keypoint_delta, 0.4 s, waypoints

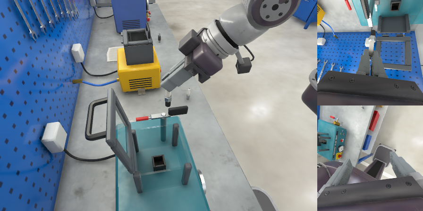R 558 168 523, -41 91 5, 72 29 63, 94. L 20 257 323, -64 76 10, -15 1 -99, 10. Camera 1547, -1 72 70, 100 1 0

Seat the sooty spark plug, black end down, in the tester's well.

R500500500 L474541447504500476493501458
